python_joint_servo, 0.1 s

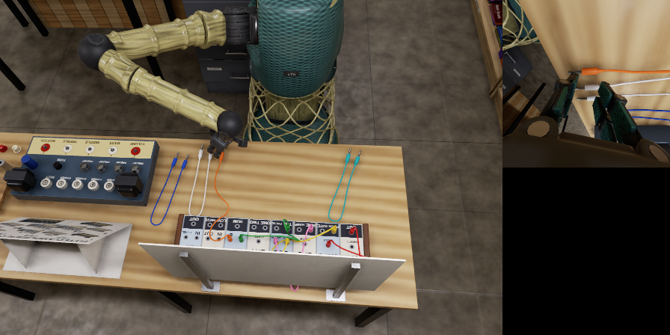R joints 122 52 59 131 106 95 10, 509 -256 906, -17 -32 -93, 88 -48 1, 37. Torso joints 528. Base. Camera 1233 19 2160, -46 -10 -88, -8 99 -7
arm.servo_j([2.138, 0.911, 1.030, 2.289, 1.843, 1.661, 0.180])
arm.gripper.move(0.037)
torso.move(0.528)
base.move(0.000, 0.000, 0.000)

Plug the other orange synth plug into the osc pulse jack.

arm.servo_j([2.144, 0.957, 1.031, 2.278, 1.886, 1.602, 0.369])
